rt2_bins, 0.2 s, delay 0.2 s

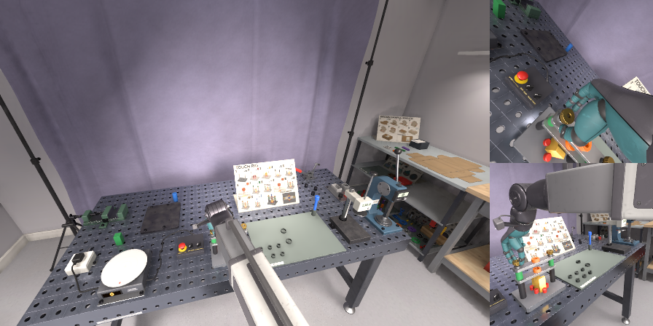R 712 228 1022, 0 -8 -100, 96 29 -2, 35, tips 15 22 122, 24 72 123, 6 72 123, -9 31 75, -18 31 67. Base. Camera 44 161 1720, 88 -11 -47, -12 -99 0

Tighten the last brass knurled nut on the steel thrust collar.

0 127 128 128 129 128 212 161 128 128 128 128 128 128 128 128 128 128 128 128 128 128 129 128 128 128
